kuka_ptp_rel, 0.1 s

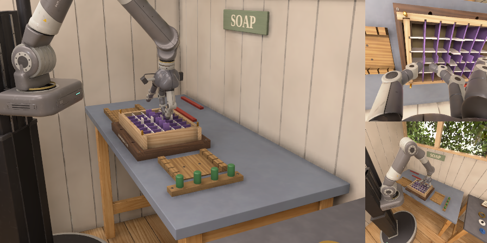R joints 3 26 21 116 -16 49 -121, 501 150 148, -8 10 -99, -59 80 13, 13, tips 0 -20 176, 30 121 160, 0 17 178, -30 122 160. Torso joints 799. Base. Camera 886 -1234 575, -21 93 -31, 98 22 -2

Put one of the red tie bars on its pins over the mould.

GRIP(13.9)
